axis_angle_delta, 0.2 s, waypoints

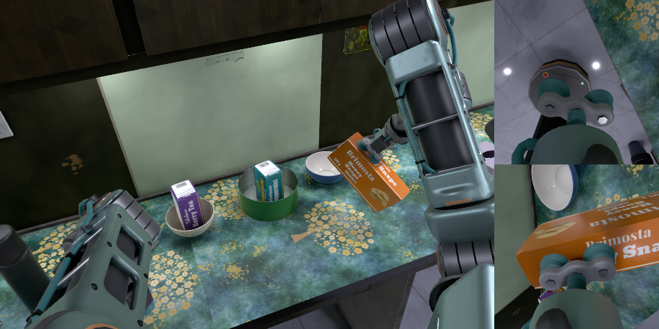R 299 -645 243, 55 -22 -80, -77 24 -59, 0. L 559 -3 253, 0 0 -100, 0 -100 0, 40. Camera 197 188 795, 41 -71 -58, -89 -44 -9

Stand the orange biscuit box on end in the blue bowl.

right position: 1.8 -3.6 2.0; rotation: -0.38 -0.90 -0.20 17.7
left position: 0.0 -0.1 -0.1
